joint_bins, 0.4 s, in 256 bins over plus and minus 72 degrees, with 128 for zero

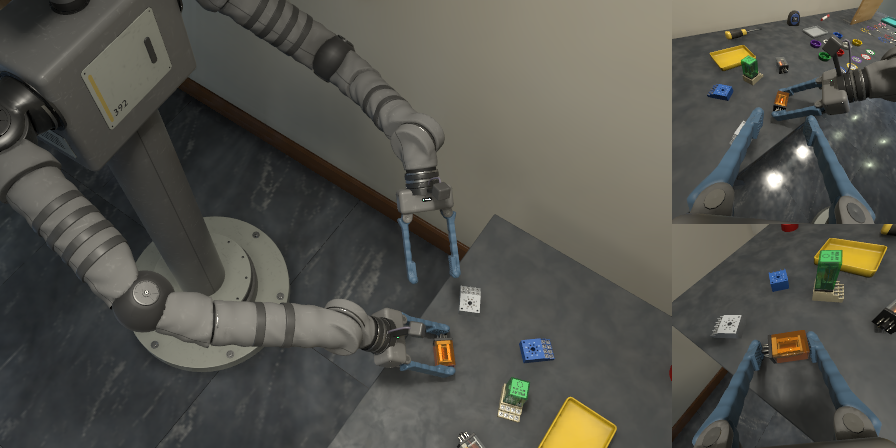R joints 73 17 -97 52 -107 23 0, 805 -40 30, 63 45 -64, 58 -81 0, 68. L joints 45 21 -35 82 -139 66 -38, 725 49 137, 54 -63 -56, -75 -66 0, 64. Camera 891 -479 1323, -28 38 -88, 84 54 -3

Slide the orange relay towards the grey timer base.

125 128 132 126 139 130 109 193 128 128 128 128 128 128 128 131
